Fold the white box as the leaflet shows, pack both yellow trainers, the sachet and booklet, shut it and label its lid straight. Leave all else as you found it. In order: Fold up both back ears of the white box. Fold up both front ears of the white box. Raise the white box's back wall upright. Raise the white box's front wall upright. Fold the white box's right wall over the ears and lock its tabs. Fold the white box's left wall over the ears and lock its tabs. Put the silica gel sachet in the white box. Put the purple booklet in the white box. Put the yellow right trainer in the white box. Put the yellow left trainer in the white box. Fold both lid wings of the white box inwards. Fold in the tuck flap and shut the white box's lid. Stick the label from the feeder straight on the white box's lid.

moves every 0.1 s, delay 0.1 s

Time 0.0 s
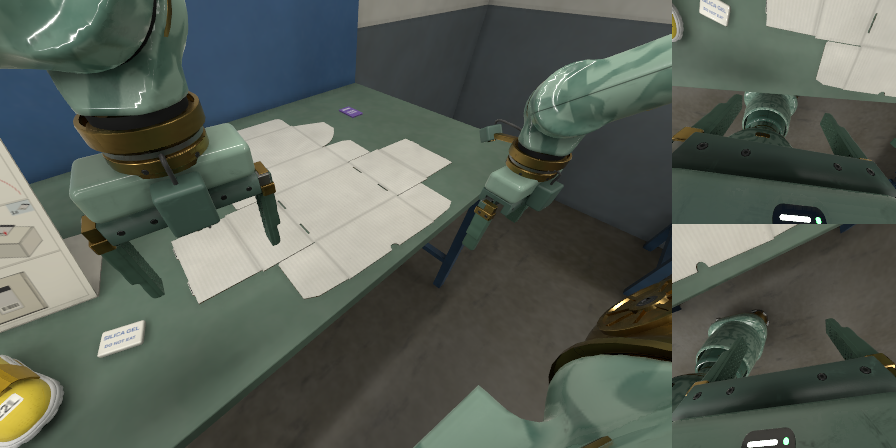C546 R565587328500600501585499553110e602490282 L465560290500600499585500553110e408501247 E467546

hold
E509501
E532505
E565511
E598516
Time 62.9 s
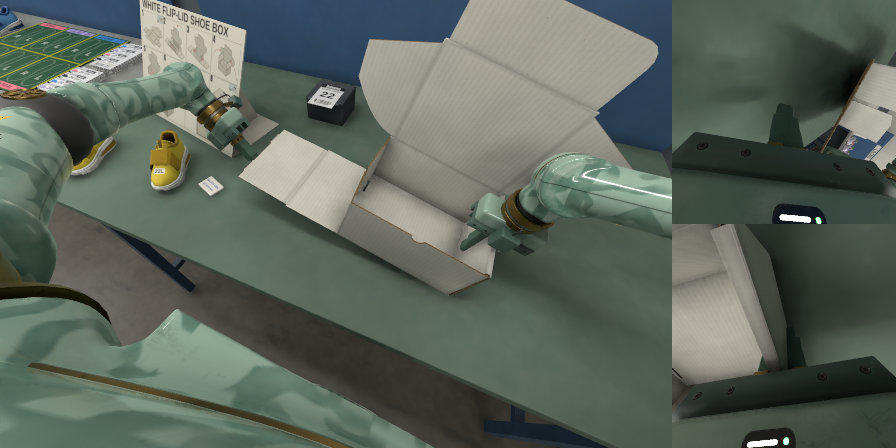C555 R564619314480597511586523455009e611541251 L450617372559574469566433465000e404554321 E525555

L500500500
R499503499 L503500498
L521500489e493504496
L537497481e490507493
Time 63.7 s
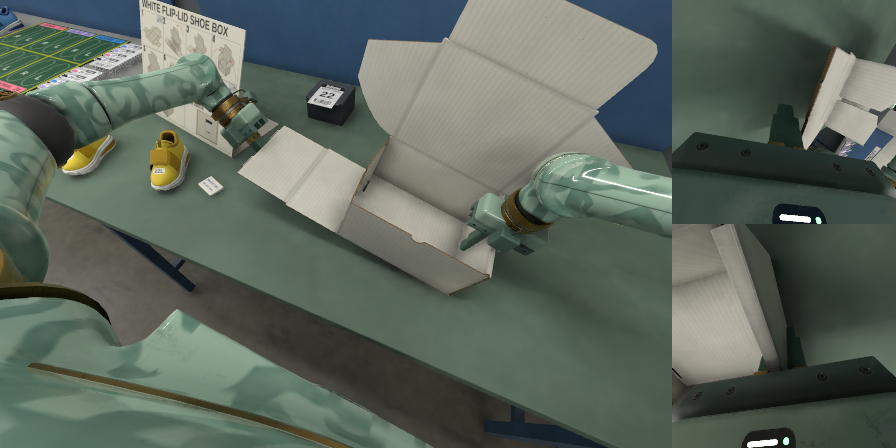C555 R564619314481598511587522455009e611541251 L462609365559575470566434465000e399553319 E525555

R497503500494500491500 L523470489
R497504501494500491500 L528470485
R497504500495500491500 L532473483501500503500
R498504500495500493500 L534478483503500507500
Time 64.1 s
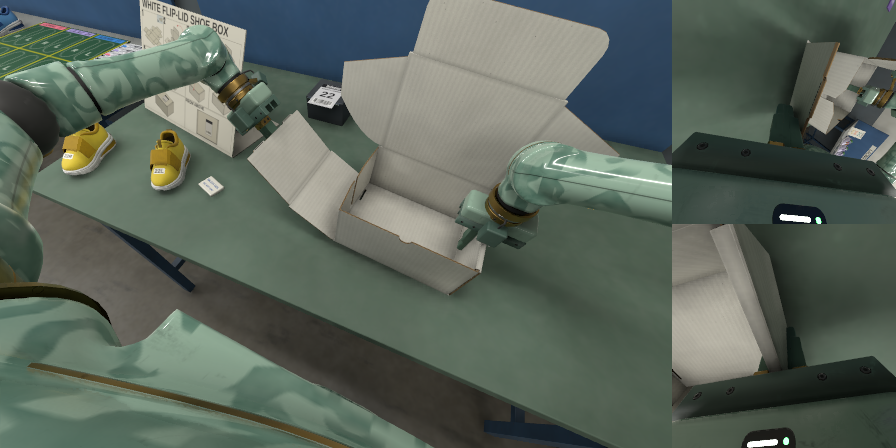C555 R563619315495600504588506454009e605538257 L473596360558575470567434465000e398549319 E525555

R498505500497500496500 L536482482505500510500
L537485480507500512500
R500506499 L538490480507501514500
L538496480507500514500e531484516
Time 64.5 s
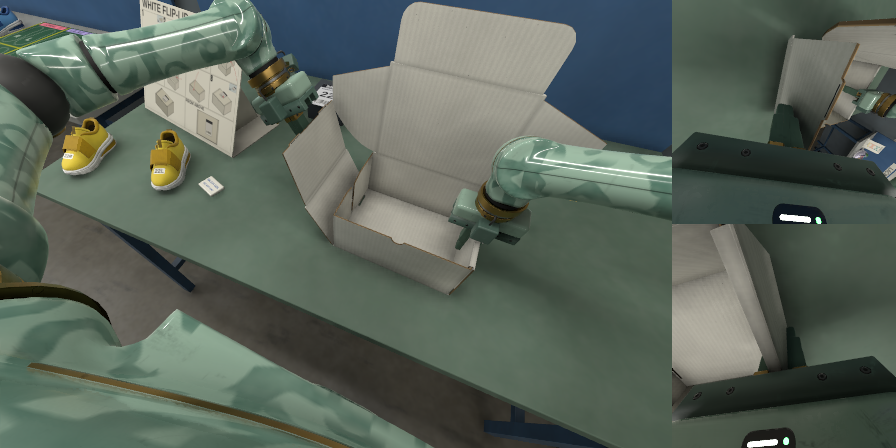C555 R562619315500600501589500454009e601536261 L486590353547585476575447461000e403544322 E525555

L535502482507500514500
L531506485508500516514
L524510488508500516500
L517514491508500516536
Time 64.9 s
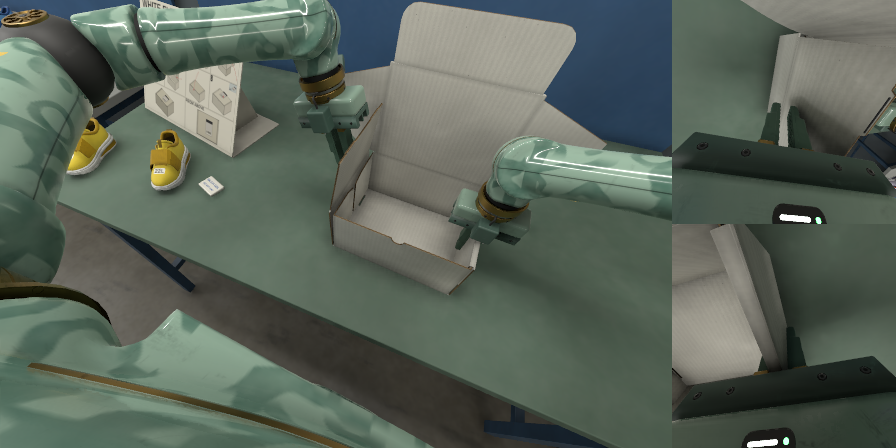C555 R562619315500600501589500454009e601536261 L501590345526596486585470455012e419537329 E525555

L510516495508500516500
L509515496507500514540
L511519495504500509537
L513523493501500503517
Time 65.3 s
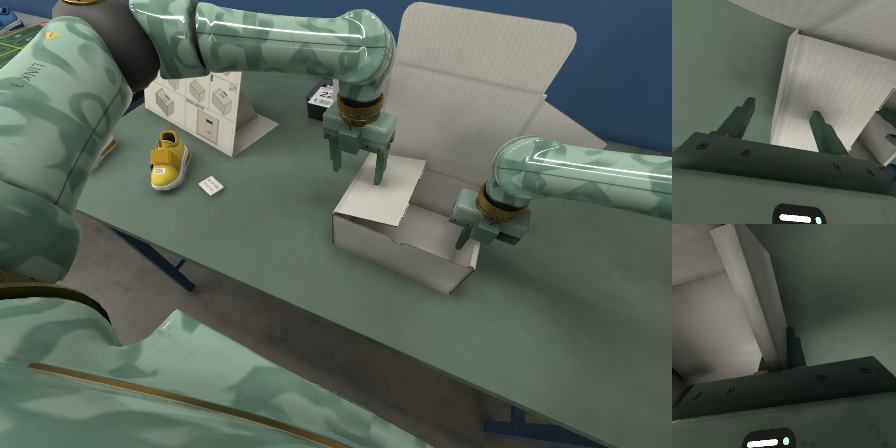C555 R562619315500600501589500454009e601536261 L507597342501600500588499453084e434533332 E525555

R500507499 L511528494
R500508499 L507529497500500500484
R500509499 L501527500501500503500
R500510499 L495524503503500505472
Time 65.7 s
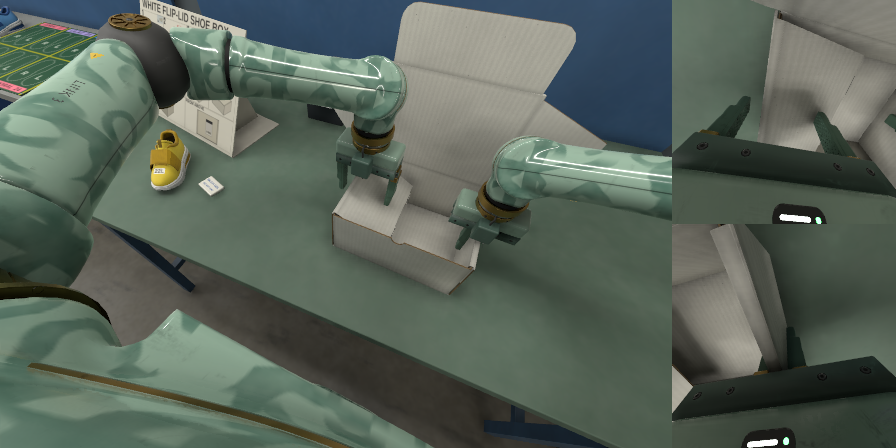C555 R562619315500600501589500454009e601536261 L511608340499600500589501454078e441539332 E525555

L492519505504500506500
L491514506503500506486
L491510506503500505500
L491506506502500504489
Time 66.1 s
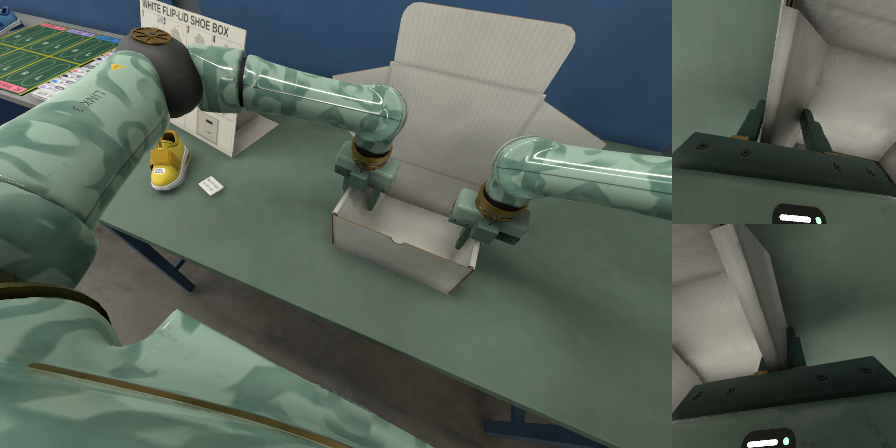C555 R562619315500600501589500454009e601536261 L509615341492600504588509454048e443542332 E525555

L492503505501500503500
L492502505501500502489
L493502505500500500500
L493502505500500501490
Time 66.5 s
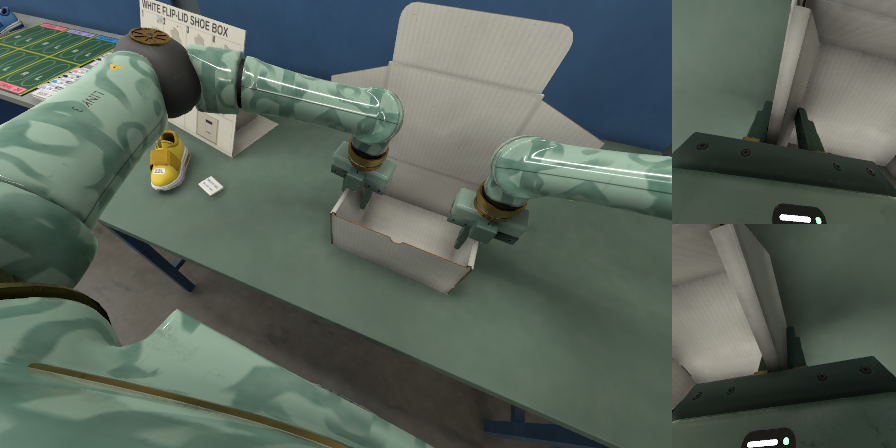C555 R562619316500600501589500454009e601536262 L506616343490599505588511454032e443542332 E525555

L494502504501500502490
L495503504502500503490
L496503503502500503490
L496503503502500504490
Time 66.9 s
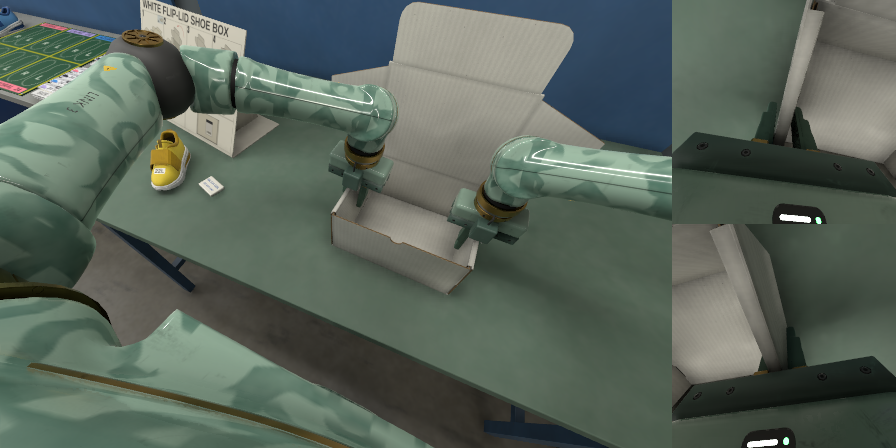C555 R562619316500600501589500454009e601536262 L506616343492600504588509454020e441543332 E525555

L497503503502501504491
L498503502502501504493
L498503502502500504493
L498503502501500503493
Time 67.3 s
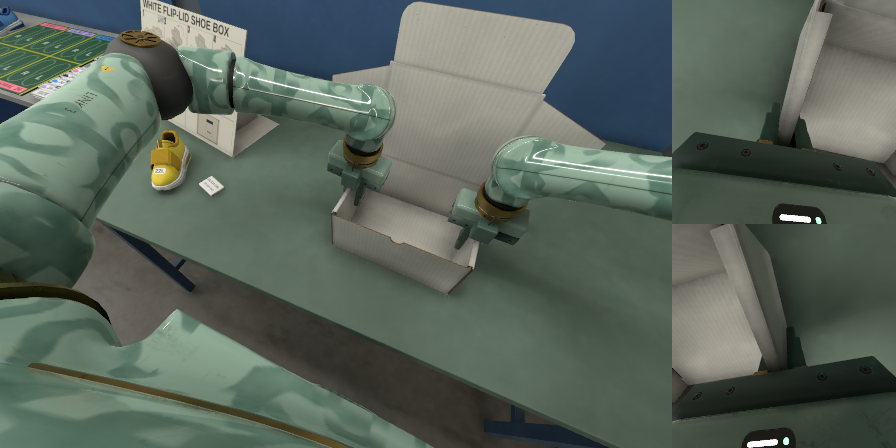C555 R562619316500600501589500454009e601536261 L505616343493600504588508454013e440543332 E525555

L500503501500501500494
L501504500498501497497
L501503501499500499500
L500504501
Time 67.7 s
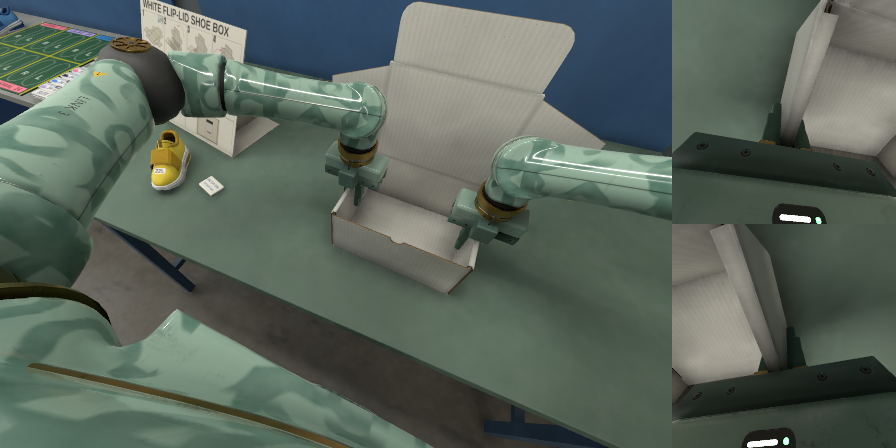C555 R562619316500600501589500454009e601536261 L506616343500600501589501454010e437544332 E525555

L500509501
L500515501500501501500
L500519500
L500520500
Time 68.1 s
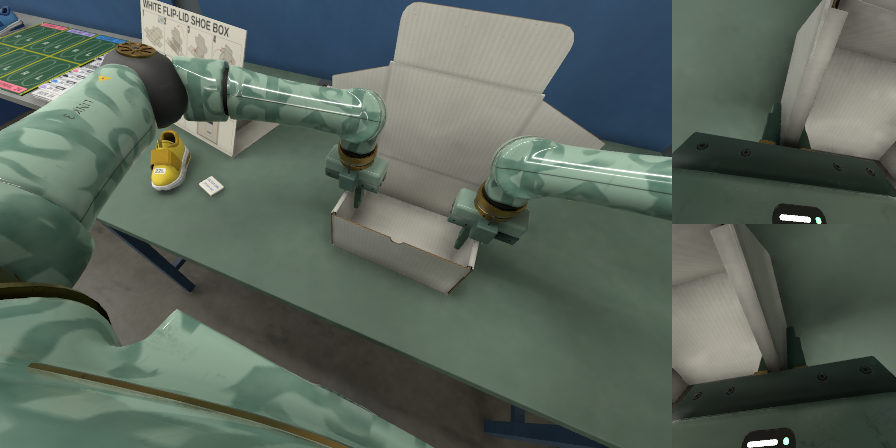C555 R562619316500600501589500454009e601536262 L506619343500600501589501454010e437546332 E525555

L500516500
L499515500500501501510
hold
hold
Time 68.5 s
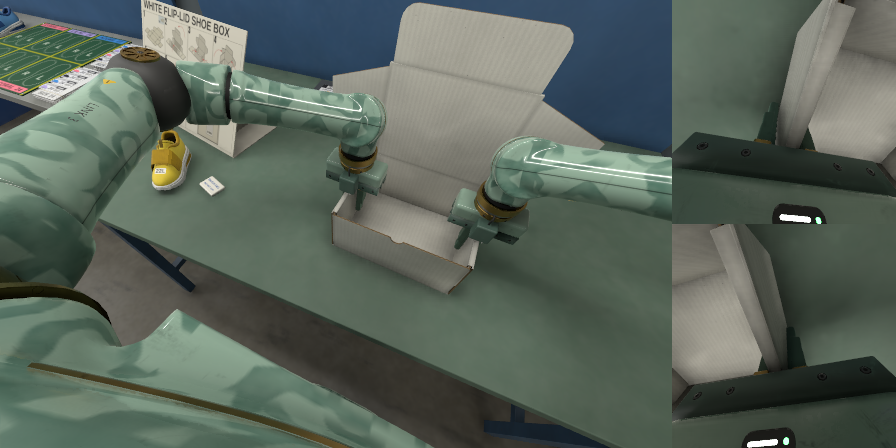C555 R562619316500600501589500454009e601537262 L506620344499600501589501454020e438547332 E525555

hold
L500513500499501501516
L501508499499501500500
L502502499
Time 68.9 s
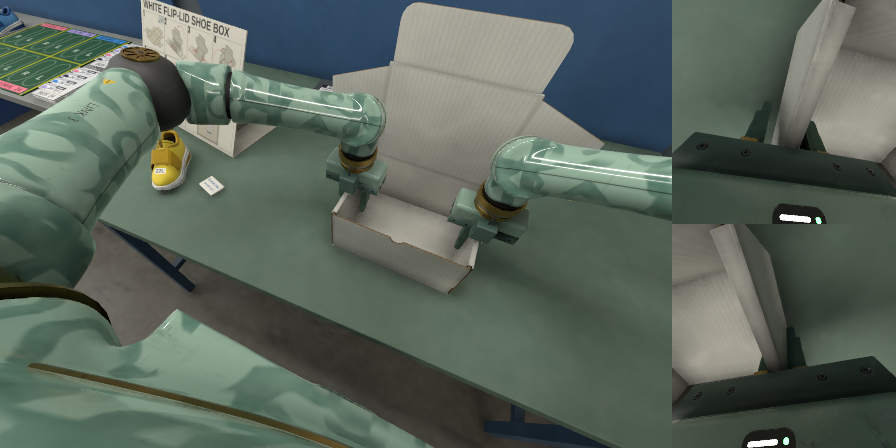C555 R562619316500600501589500454009e601537262 L506620343499600501589501454036e438547332 E525555

R502510499499500500500 L503498498
L504495498500500500500
L504496499
hold
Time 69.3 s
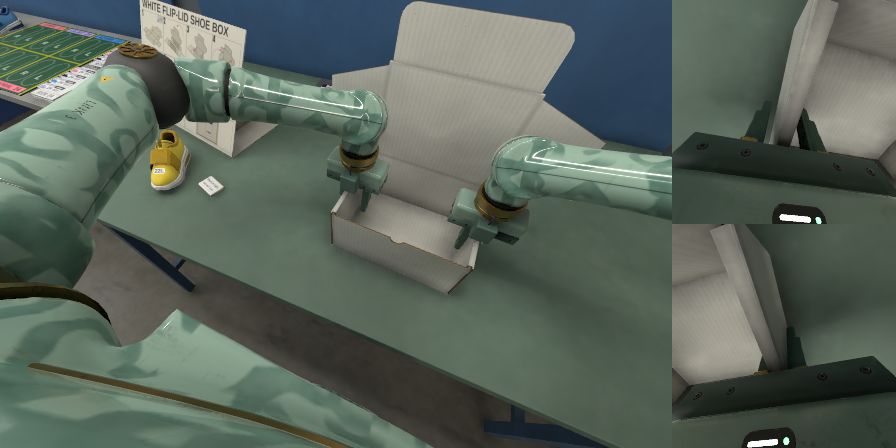C555 R562619316500600501589500454009e601536262 L507619342500600500589500454036e438546332 E525555

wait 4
L501501501
L501501502
hold
hold
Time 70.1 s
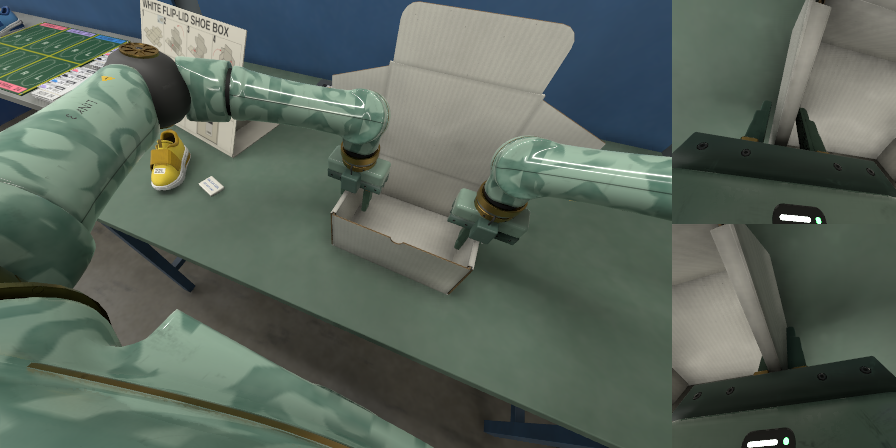C555 R562619316500600501589500454009e601536262 L507618342500600500589500454036e438546332 E525555

hold
R501505500 L501479500
R500500501499500500527 L501457500
R498498502 L500448500
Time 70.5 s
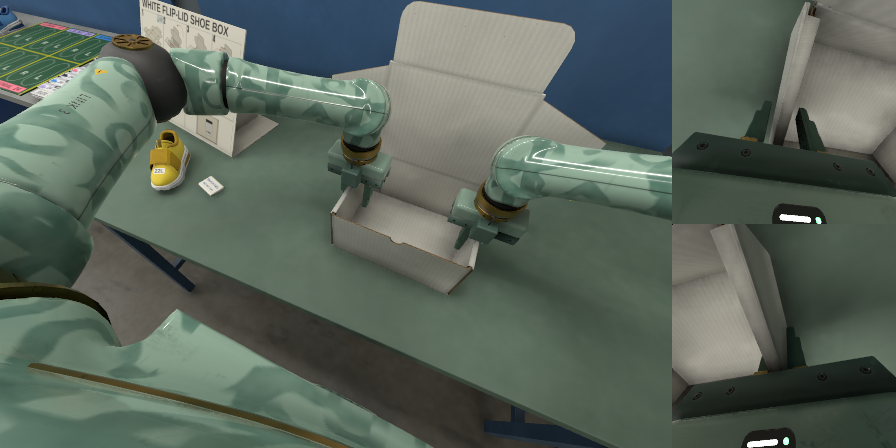C555 R562619315500600501589500454009e601536261 L507615342500600500589500454036e438544332 E525555

R497497502 L497450500499500500503
R496497501 L489461502499501500500
R497494501 L479476504499502501507
R498476501 L466494508498503502500
